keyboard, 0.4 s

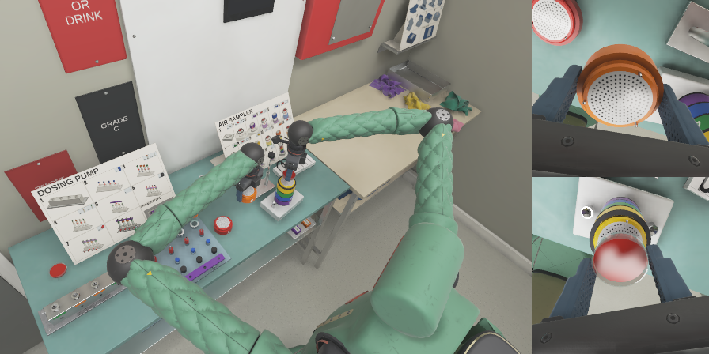R 210 942 860, 0 100 0, 26 0 97, 53. L 48 1002 790, 0 100 0, 65 0 76, 75. Base. Camera 1152, 9 75 66, 99 -12 0

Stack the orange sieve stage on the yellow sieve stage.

R> f26 x5 L> a1 x8
